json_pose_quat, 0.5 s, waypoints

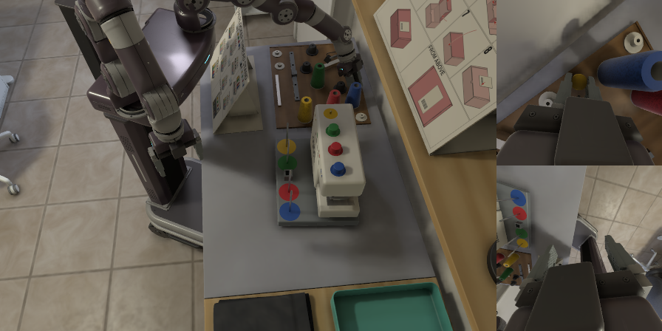R 275 -327 378, 0 0 -100, -64 -76 0, 94. L 593 433 30, 46 -18 -87, -36 -93 0, 29. Base. Camera 696 -778 1226, -25 49 -83, 92 39 -5
{"right": {"position": [0.275, -0.327, 0.378], "rotation": [0.001, -0.939, 0.343, -0.001], "gripper": 0.094}, "left": {"position": [0.593, 0.433, 0.030], "rotation": [0.048, 0.950, -0.179, 0.251], "gripper": 0.029}, "base": [0.000, 0.000, 0.000]}

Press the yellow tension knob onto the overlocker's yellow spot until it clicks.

{"right": {"rotation": [0.002, -0.939, 0.343, -0.001]}, "left": {"position": [0.587, 0.423, 0.127], "rotation": [0.049, 0.953, -0.168, 0.249], "gripper": 0.017}}
